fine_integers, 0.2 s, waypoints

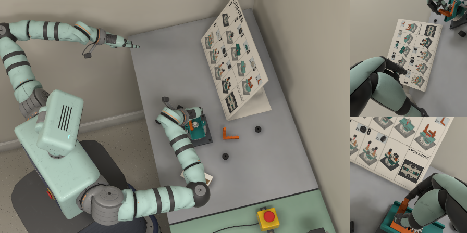R 541 -48 105, 18 37 -91, 90 -43 1, 16, tips 12 20 105, 12 59 105, 5 37 60. L 478 302 223, 45 8 -89, -64 73 -26, 61, tips 13 11 103, 13 -89 104, 5 -37 63. Base. Camera 74 -784 1838, 21 40 -89, 81 -59 -7
54146,-4797,10460,-24311,-15362,-5236,1570,1211,1972,10484,1242,5932,10514,529,3672,5970,47785,30183,22300,-10054,24779,-1360,6074,1277,1056,10323,1301,-8882,10390,471,-3675,6304,0,0,0

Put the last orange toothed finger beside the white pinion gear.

54144,-4793,10460,-24255,-15539,-5279,1502,1235,1961,10486,1244,5817,10513,534,3668,6203,47809,30212,22312,-10133,24681,-1418,6058,1269,1025,10334,1382,-8900,10427,472,-3673,6292,-44,-52,5
